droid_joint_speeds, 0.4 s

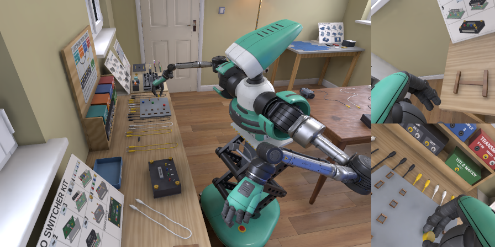R joints 106 115 -103 84 105 -47 -27, 338 -697 92, 1 0 -100, 98 -20 1, 9, tips 15 35 124, 25 58 125, 7 59 125, -10 42 57, -22 42 51. L joints 138 109 -112 131 63 -81 45, 419 432 205, 1 0 -100, -92 -39 -1, 25, tips 15 -27 125, 24 -67 126, 6 -67 126, -10 -41 66, -21 -39 60. Torso joints 188. Base. Camera 713 768 805, -31 -78 -54, -93 37 1

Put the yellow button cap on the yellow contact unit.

[-0.11, -0.04, 0.11, 0.65, -0.60, 0.08, 0.92, 1.00, 0.000, 0.000, 0.000, 0.000, 0.000, 0.000, 0.000, 0.000, 0.000, 0.000, 0.000, 0.000, 0.000, 0.000, 0.000, -0.01, 0.00, -0.01, 0.00, -0.01, 0.01, 0.00, 0.74, 0.000, 0.000, 0.000, 0.000, 0.000, 0.000, 0.000, 0.000, 0.000, 0.000, 0.000, 0.000, 0.000, 0.000, 0.000, 0.003, 0.000, 0.000, 0.000]
